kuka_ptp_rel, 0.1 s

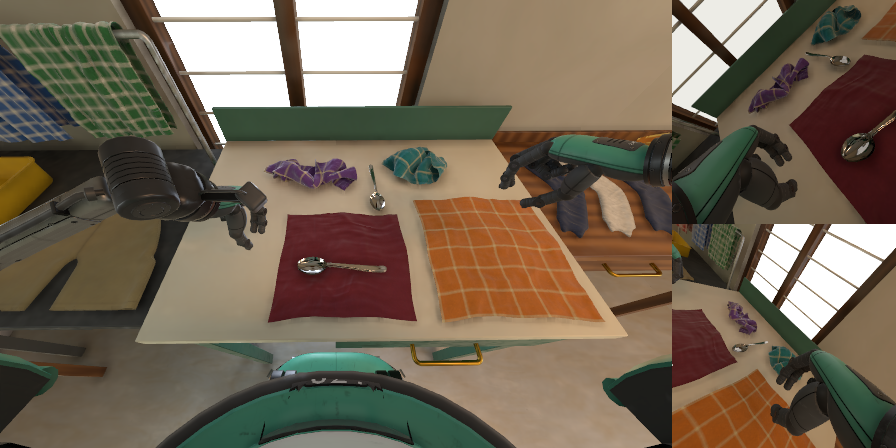R joints 33 126 -41 132 -28 19 135, 395 -315 1020, 14 19 -97, 87 45 21, 27, tips 14 26 124, 24 68 125, 7 68 125, -10 40 66, -21 39 60. L joints 41 65 -41 144 52 -88 57, 357 161 938, -16 -1 -99, -98 15 16, 26, tips 15 -27 124, 24 -67 125, 7 -68 125, -10 -40 66, -21 -40 59. Torso joints 258. Base. Head 0 48. Camera 124 0 1301, 58 0 -81, 0 -100 0

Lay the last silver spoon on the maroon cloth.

R: PTP_REL {A1 0.39, A2 -1.25, A3 -0.67, A4 -0.20, A5 6.61, A6 -2.28, A7 -5.24}
R: GRIP(27.2)
